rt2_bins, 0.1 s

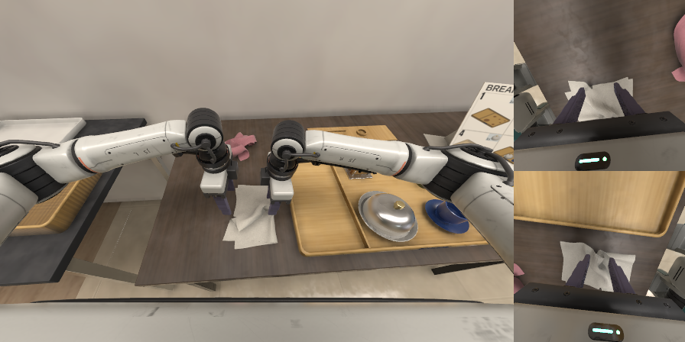R 398 -46 879, 0 6 -100, -100 -4 0, 45. L 400 85 903, 0 -4 -100, 100 -5 0, 70. Base. Head 0 52. Camera 145 0 1361, 62 0 -78, 0 -100 0

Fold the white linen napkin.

0 124 128 133 126 126 138 167 133 131 129 130 128 116 162 128 128 128 128 128
